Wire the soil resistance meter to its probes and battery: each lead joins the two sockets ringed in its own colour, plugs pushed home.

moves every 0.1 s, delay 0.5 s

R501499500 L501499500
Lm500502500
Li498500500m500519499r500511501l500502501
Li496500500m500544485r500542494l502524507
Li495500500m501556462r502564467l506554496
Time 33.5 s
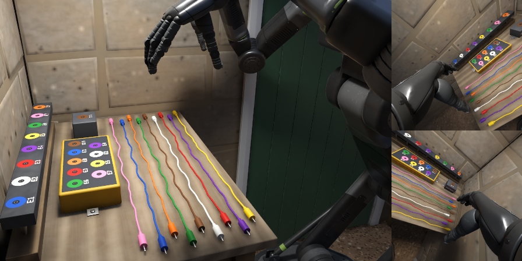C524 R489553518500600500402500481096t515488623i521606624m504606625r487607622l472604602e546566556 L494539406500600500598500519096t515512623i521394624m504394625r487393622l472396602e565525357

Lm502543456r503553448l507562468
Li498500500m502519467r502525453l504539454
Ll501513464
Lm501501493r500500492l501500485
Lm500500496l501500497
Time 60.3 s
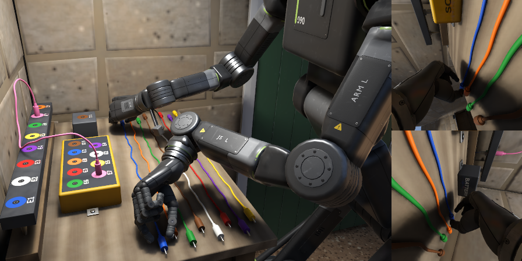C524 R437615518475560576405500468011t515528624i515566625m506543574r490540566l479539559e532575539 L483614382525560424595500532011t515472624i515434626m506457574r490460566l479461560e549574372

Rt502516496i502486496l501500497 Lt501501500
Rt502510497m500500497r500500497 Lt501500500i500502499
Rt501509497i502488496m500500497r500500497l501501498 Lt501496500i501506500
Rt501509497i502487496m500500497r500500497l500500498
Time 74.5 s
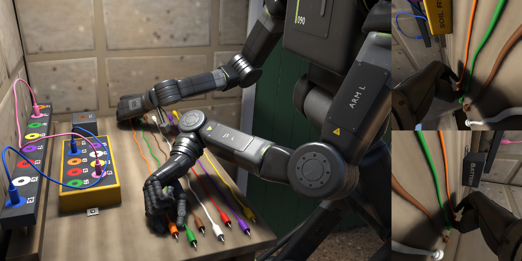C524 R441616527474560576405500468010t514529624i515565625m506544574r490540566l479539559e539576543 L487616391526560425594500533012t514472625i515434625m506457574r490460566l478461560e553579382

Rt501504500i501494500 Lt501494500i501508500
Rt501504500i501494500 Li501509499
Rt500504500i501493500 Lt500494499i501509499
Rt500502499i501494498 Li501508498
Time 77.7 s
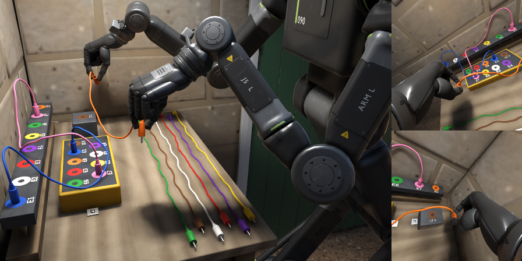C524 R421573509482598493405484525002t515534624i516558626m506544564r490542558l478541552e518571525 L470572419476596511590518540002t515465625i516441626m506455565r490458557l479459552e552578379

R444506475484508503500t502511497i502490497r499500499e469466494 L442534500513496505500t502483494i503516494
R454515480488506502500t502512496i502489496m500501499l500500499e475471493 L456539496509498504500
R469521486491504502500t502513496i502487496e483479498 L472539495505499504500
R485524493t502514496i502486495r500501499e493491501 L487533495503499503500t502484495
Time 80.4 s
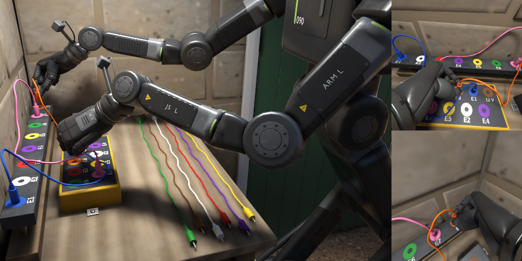C524 R384582494468579448415500552002t515534624i516559626m507544564r490542557l478541552e499554514 L427595434465579550578496562002t515466625i516442626m506455565r490457557l478459552e533568388

R502502499 L501503499t501490497i501510497
Rt501508498 Lt501488496i501512496
Rt501510497i501491497 Lt501487496i502513496m500500499r499500499
Rt502511497i502489497m500501499r500501499 Lt501486496i502515495m500500498l500499499
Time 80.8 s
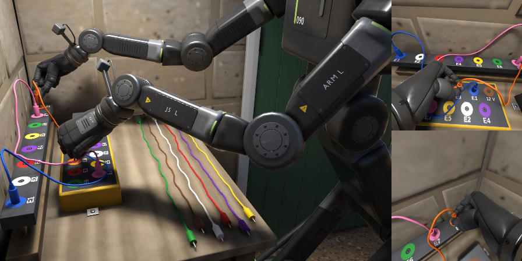C524 R384584494468579448415500552002t515534624i516559626m507544564r490542557l478541552e499555514 L427596434465579550578495562002t515466625i516442626m506455565r490457557l478459552e534568388

R501501499t502513496i502488496l500500499 Lt501485495i502516494
R501502499t503522492i504479491l501500500 L501503499501500499500t502475490i504525489m499500500l501500500
R501503499t504533484i506467482m500500501 L501504499502500498500t505463482i508536480m500500501
R502505499t504537480i505463478m500499500l501500500 L501506498t505460479i508538477
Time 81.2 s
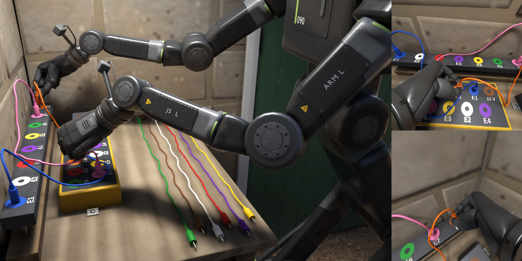C524 R384584494468579448415500552001t515534624i516559626m507544564r490542557l478541552e499555514 L427597434465579550578496562002t515465625i516442626m506455565r490457557l478459552e534568388

R501506499t504537480i502463478l500500499 L502508499m500500499
R501509500i506463478m500500499 L502510499l500499499
R501509500t507536481 L502512499
R502510500m500501499r500500499 L502511499
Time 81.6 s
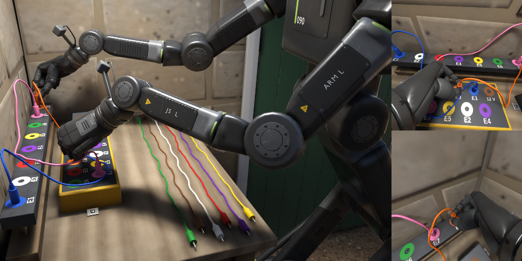C524 R384585494468579448415500552001t517535624i521558626m507545564r490543557l479541552e499555514 L427597434465579551578495562001t515465625i516443626m506455563r489457556l478459551e534568388

R502513500 L503513499
R502515499 L503515499
R502516499 L502517499
R502517499 L502518499
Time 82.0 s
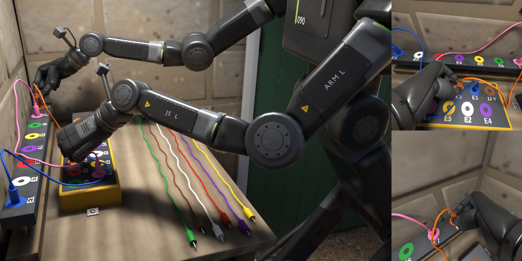C524 R384586494467579448415499552000t515537624i516558626m507544564r490543557l479541551e499555514 L427598434466578552579494562000t515464624i516443626m506455563r489457556l478458551e534568388

hold
Rt502536481i508464479
hold
hold
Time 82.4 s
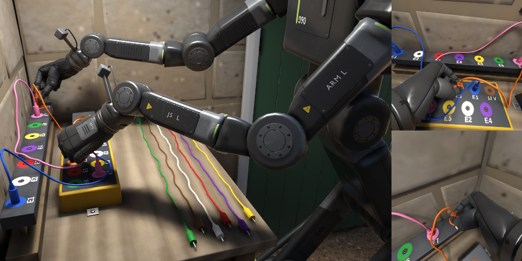C524 R384586494466578448415498552000t518536624i516557626m507545563r490543556l478541551e499555514 L427599433465578552579495562000t516464624i517443626m506455563r489457556l478458551e534569388

R501505499t500520492i503480492 L501505500t504465482i507535480m500500501l500500501
R501499499t501500500i501500500 L501499499t501481492i503519491m500502503r500500502l501502502
R501497499t500499500i500501500 L501498499t499500499i499500498m500500506r501502506l501501505
Rt501499500i500501500 Lt499507500i498492499m500501506r501502508l501502505
Rt500499500i500502500 L502498499t499507500i497491500m500500505l500501504
R503493500t500498500i500502500 L503494498t499507500i498492500m500500502r500501505l500501503
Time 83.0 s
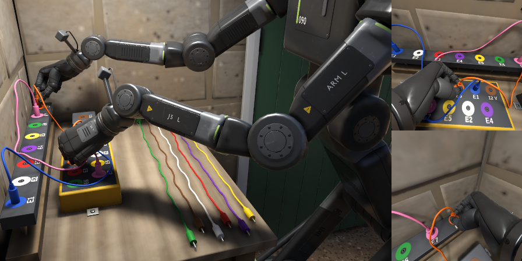C524 R384588494466578448415498552000t518536624i516557625m507545563r490543556l478541551e499555514 L427600433465578552579495562000t516464624i517443626m506455563r489457556l478458551e534569389

R505472508t498494499i499507499m500498503r500499504l500500503 L506474493t500503500i499497500m500500502r500500502l500501504e498496489
R511452517t498495500m500499503l500499503 L512455486m500500502l500500504e499495481
R529451525504499502500t497497500i499504500m500499508r500498507l501498506 L524449476499500499500t500499500i500501500m500500502e505496469
R548469526509497503500m500501505l500499504 L537460473497501497500t500499500m500500502l501500500e509495459
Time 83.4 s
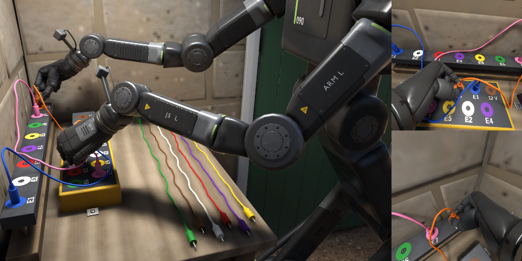C524 R384587494468579448415500552004t518533625i516559626m507545563r490543556l478541551e499555514 L427600433466579551578493562004t515467624i516440625m506456568r490459562l479460555e534569389

R556489520516496507500m500500503r500500503l500500503 L549473488491502494500m500500502e506494468
R553498512521496512500m500500502r500500502l500500502 L554481510485503491500m500500502e498494487
R547504505525497516500r500500502 L555487527480503491500e492496507
R542505503525499516500m499500502l500500502 L551489529477503494500
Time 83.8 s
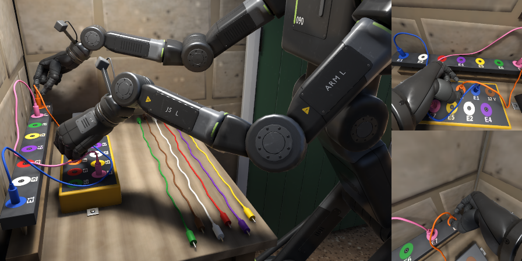C524 R385579497468579448415500552010t517529624i515564625m507544565r490542559l478541553e500556516 L429592431466579551578493562013t515473624i515433625m506456571r490460566l478461560e534568385

R537504501526502515500m499500502 L546491516475503499500
R534502499526504512500m500500502r500499501l500500501 L541493499474502502500
R527498498527506506500m500500502 L535496480474501504500
R520496497527508499500m500500502 L530497470474501504500
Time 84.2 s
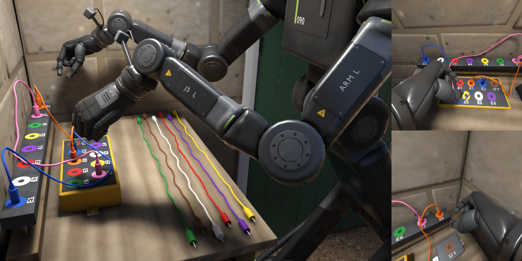C524 R403571506462584462414483548012t515528624i515566626m507544570r490541563l478540557e514567527 L445580426472586544579495561011t515472624i515434625m506457574r491459566l479461560e537566374

R512494498527509492500 L526499461473501504500
R507494499525508486500 L524500457472500503500
R503495500523507482500e470486490 L522502452473499500500e512495472
R502496500520504479500 L520502450474498497500e522506480
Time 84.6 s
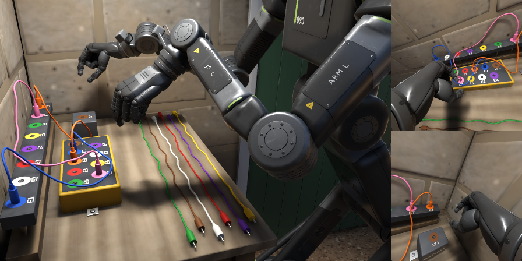C524 R417573508446583491421452538011t515528624i515566626m506543572r490541565l478540559e530577530 L463577432476596516581511558011t515472624i515434625m506457574r491459566l479461560e534566377

R502498502518501477500 L518504451476498491500e532519492
R504501504516498475500 L517505456478497486500e534526504
R510507506515494475500 L514509465482497481500e530527515
R517514509514489477500 L512513476486498478500e523525525
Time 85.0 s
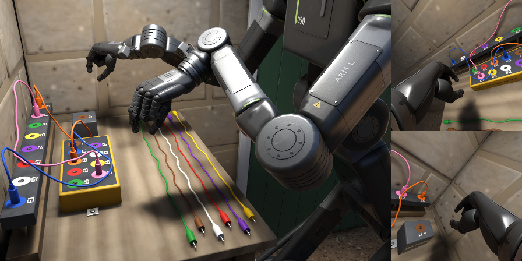C524 R423572509452584525420446528011t515528624i515566626m506543574r490540566l478540559e528577526 L473577417470594483580534550011t515472624i515434625m506457574r491459566l479461560e536564368

R528527512514483481500 L511521486489499475500e519523531
R536540515513479486500 L511528493491500474500e516520532
R543552515514478491500 L514537496490500475500e520519532
R543557514515479496500 L518544496489501477500e522516524
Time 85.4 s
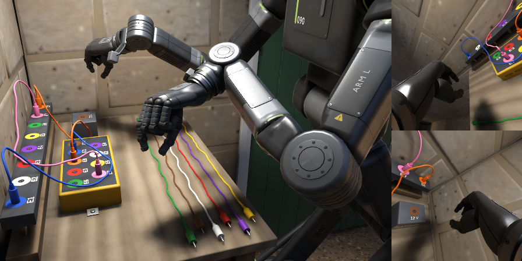C524 R424571511478585548408465519011t515528624i515566626m506543574r490540566l478540559e517571523 L480578398480586454582540540011t515472624i515434625m506457574r491459566l479461560e547569364

R539554510515484498500 L521545493488502482500e524513514
R531545507515488498500 L520539491488503488500e526511507
R521532504513493498500 L516530490490503493500e522508503
R514524503510496499500 L512522492492502496500
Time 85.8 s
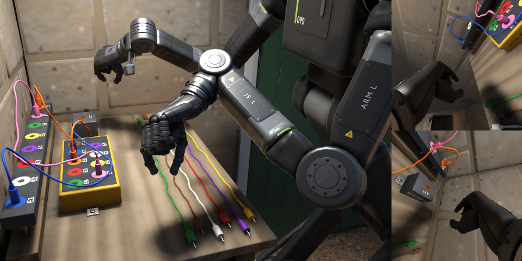C524 R433580515489579560401489496011t515528624i515566626m506543574r490540566l478540559e521572532 L485585390507580441591519536011t515472624i515434625m506457574r491459566l479461560e554577374

R507512501505498500500 L506511495495501498500
R503505500 L503504498
L500500499
hold
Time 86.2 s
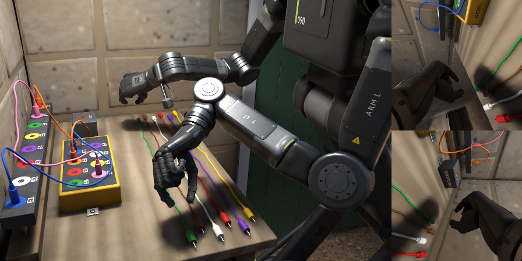C524 R447600520477567570404496473011t515528624i515566626m506543574r490540566l478540559e539575545 L493600388524567429594501533011t515472624i515434625m506457574r491459566l479461560e563582381

hold
hold
hold
R499500499 L499500499
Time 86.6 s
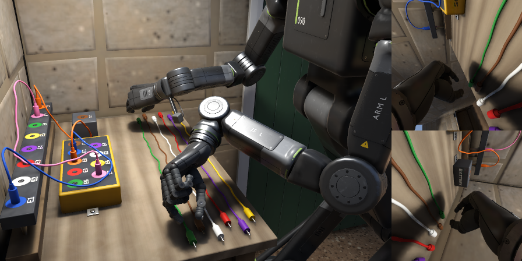C524 R451606521475561575405500468011t515528624i515566626m506543574r490540566l478540559e543575547 L496606386525560424595500531011t515472624i515434625m506457574r491459566l479461560e567584381

R498500499
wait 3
R500506499501501500500 L500506500
R500512500501502500500 L500513499
R500517500500502500500 L501518499
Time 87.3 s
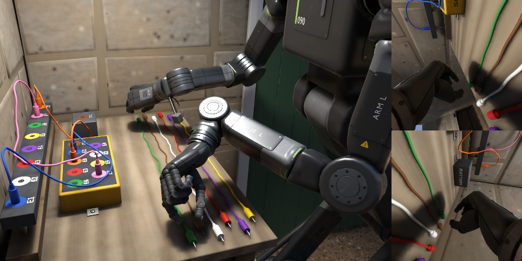C524 R451606522475561575405500469011t515528624i515566626m506543574r490540566l478540559e542575547 L496606386525560424595500531011t515472624i515434625m506457574r491459566l479461560e567584380

R500517501500502500500 L501518499
R500516500 L500516499
R500513499 L500513499
R499510499 L499509499
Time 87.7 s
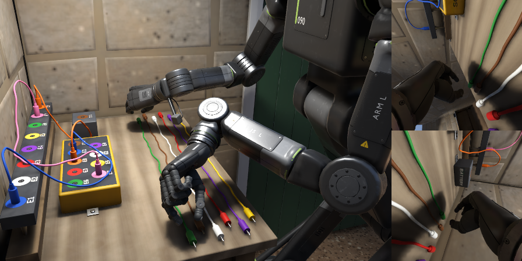C524 R450608521475561576405500469011t515528624i515566626m506543574r490540566l478540559e542575546 L496607386525560424595500531011t515472624i515434625m506457574r491459566l479461560e567584381

R499507499 L499506499
L499504499
R499501499 Lt503501500
Rt501501500 Lt503501501
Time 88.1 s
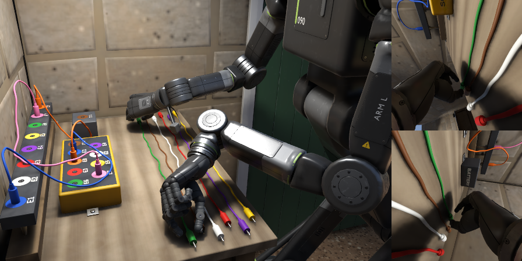C524 R450614522477560576404500471011t515528624i515566626m506543574r490540566l478540559e543577544 L496614386525560424595500532011t515472624i515434625m506457574r491459566l479461560e568584382

hold
L500500499500499500500t504502501
Li500501501
Rt502501500 Lt504502500
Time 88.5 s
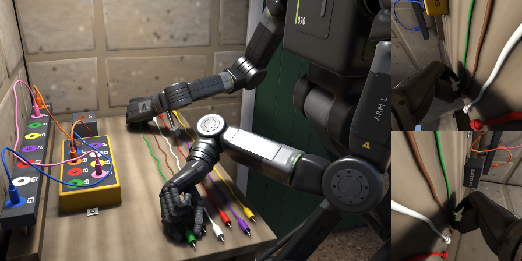C524 R450616522477560576404500471011t514528624i515565626m506543574r490540566l478540559e543577543 L495616385525560424595500532010t513471624i515434625m506457574r491459566l479461560e568584382

Rt502502500 L500501500t504502500i500501500
Rt501506500i501495500 Lt502495500i501505499
Li501507499
Rt501506500i501494500 Lt501496500i501506500
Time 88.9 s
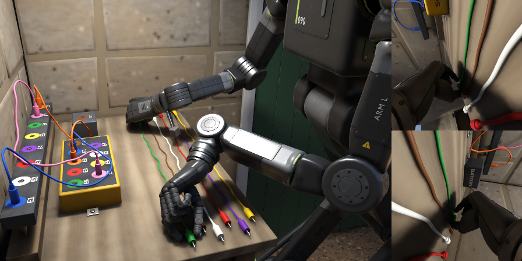C524 R450616522477560576404500471011t514528624i515565626m506543574r490540566l478540559e543577543 L495616385526560424595500532011t513471624i515434625m506457574r491459566l479461560e568584382

Rt501505500i501493500 Lt501495500i501506500
Rt501505500i501492500 Li501506500
Rt500505500i501491499 Lt500496500i501508499
Rt500502499i501493498 Lt500499500i501506499
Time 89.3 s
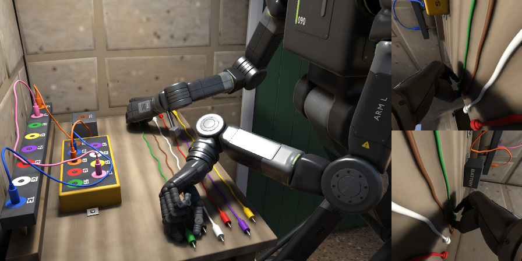C524 R450616522477560576404500471008t514530625i515564626m506543574r490540566l478540559e543577543 L495616385526560424595500532008t514469624i515436626m506457574r491459566l479461560e568584382

Rt501508497i502487496m500500499r500500499 Lt501493498i502510497m500500499l500500499
Rt502515494i503481493m500500497r500500497l501500498 Lt502486495i503516494m500500497r500500497l500500497
Rt502518493i504479491 Lt502482493i503520492
Rt502517494i504479492m500500497r500500497l501501497 Lm500500497
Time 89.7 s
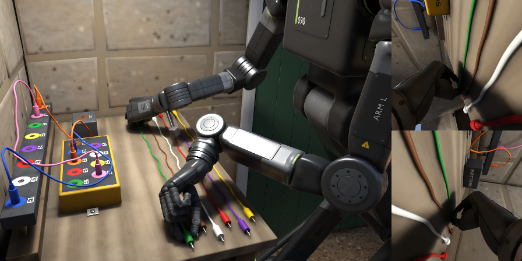C524 R450616521476560576404499471002t515535625i515561627m506543574r490540566l478540559e543577543 L495616386526560424595500532003t515466625i515439627m506457574r491459566l479461560e568584382

Ri504479492m500500497r500500497 Lt502483494m500500497r499500497l501500497
Rm500500497r500500497l500500498 Li504520492m500500497
Rm500500497r500500497l500500498 Lm500500497r500500497
Lm500500497r500499497l500500498
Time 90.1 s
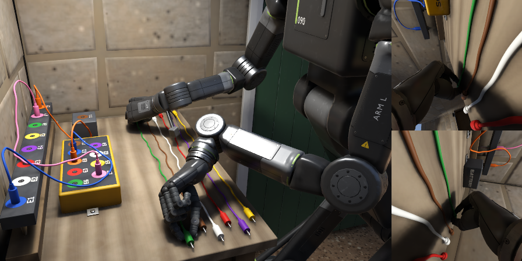C524 R449616521476560576404499471000t515536624i515560627m506544572r490540564l479540558e543577543 L495616385526560424595501532001t515464624i516441626m506456573r491459564l479461558e568584382

Rm500500497r500501497l500501498
R502499499498501499500 L500498500502500500500m500500497r500499497l500499498
R501478495490504500500 L497477503510499504500t502484495i502519493m500500497
R499453491480508501500t503515495i502480493m500500497r499501498l500501498 L494452506518497509500
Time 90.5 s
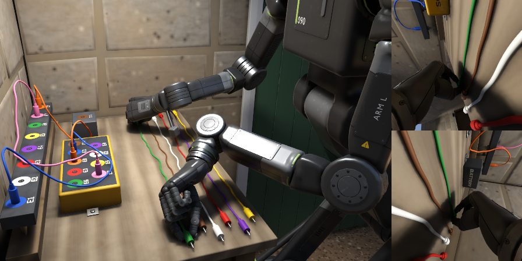C524 R449616522476560576404499471000t515536624i517560627m506544569r490540561l479540555e543577543 L495616385525560424595501532000t515464624i516441626m506456569r490460561l479461555e568584382

R492437487474511503500i501481493 L490439506524496513500t502485495i501517494m500499498r499499499l500499499e493497498
R488441485473511503500t503513496i501483494m500501498 L489445506525496513500e491497501
R481448483473512504500t502515495i501482493m500501499r500502499l500500499 L486454504526497514500i503516494m500499499e491498503
R476453481472512504500t502511497i502487496 L485460504526497514500t502487496i502514495r500499499l500499499
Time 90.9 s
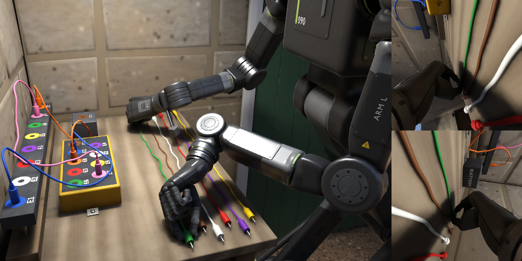C524 R450615521477561576404499472000t515536624i517559627m506544566r491541558l479541553e543577543 L495615386525561425595501533000t515464624i517441626m507456566r490459558l479460553e568584382

R473458479472512504500t501507498i501491497e468497472 L484463501525497515500t502491497i502509497
R472462477472511504500m500500501r500500501l501499501 L484465500525497515500t501493498i501508498
R472468474473511504500t500508497 L483466496524497516500t501492498m500500501r500500501l500500501e493498503
R474473470473511504500m500500502r500499502 L481467498525496516500e490495492
